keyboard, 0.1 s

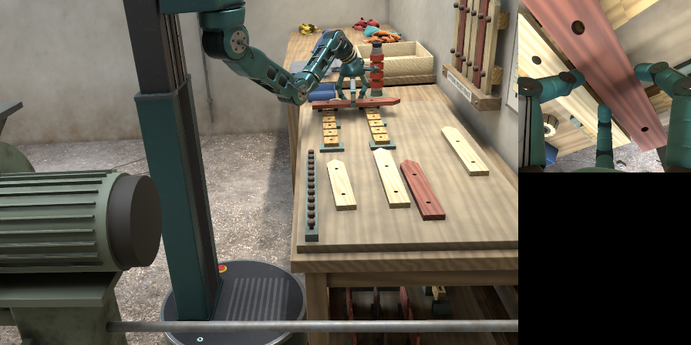R 303 555 1806, 1 100 0, -92 0 -39, 56, tips 0 -33 151, 40 23 152, -26 15 152. Base. Camera 1401, -4 42 91, 100 9 0

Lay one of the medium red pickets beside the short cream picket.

> x15
